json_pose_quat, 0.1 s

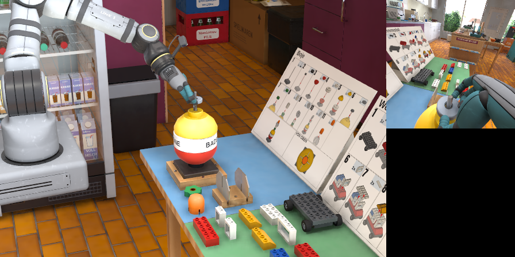R 486 -16 219, 56 -12 -82, -21 -98 0, 21, tips 13 16 90, 14 62 92, 6 37 56. Base. Camera -53 -1454 805, 32 86 -40, 94 -35 -1
{"arm": {"position": [0.486, -0.016, 0.219], "rotation": [0.030, 0.949, -0.102, 0.296], "gripper": 0.021, "thumb": [0.013, 0.016, 0.090], "index": [0.014, 0.062, 0.092], "middle": [0.006, 0.037, 0.056]}, "base": [0.000, 0.000, 0.000]}

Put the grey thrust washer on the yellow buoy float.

{"arm": {"position": [0.485, -0.017, 0.206], "rotation": [0.029, 0.949, -0.101, 0.296], "gripper": 0.018, "thumb": [0.013, 0.018, 0.090], "index": [0.014, 0.059, 0.091]}}
